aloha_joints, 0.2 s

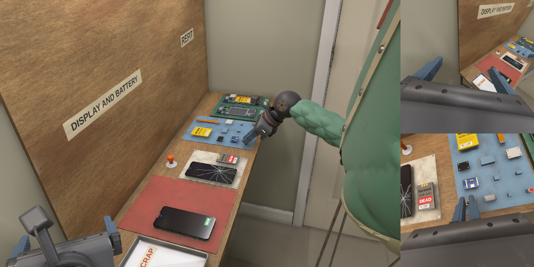R joints -25 3 28 122 33 -65 150, 462 -472 21, 64 5 -77, 8 -100 0, 9. L joints -17 9 13 140 56 -68 136, 534 235 282, 71 -59 -38, -67 -73 -13, 110. Torso joints 930. Base. Camera 192 428 665, 38 -75 -55, -91 -42 -6
[-0.294, 0.163, 0.226, 2.440, 0.970, -1.194, 2.381, 1.00, -0.438, 0.046, 0.491, 2.127, 0.573, -1.131, 2.622, 0.08, 0.930, 0.000, 0.000, 0.000]

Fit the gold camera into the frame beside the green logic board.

[-0.294, 0.163, 0.226, 2.441, 0.970, -1.194, 2.381, 1.00, -0.433, 0.054, 0.495, 2.132, 0.576, -1.143, 2.629, 0.07, 0.930, 0.000, 0.000, 0.000]
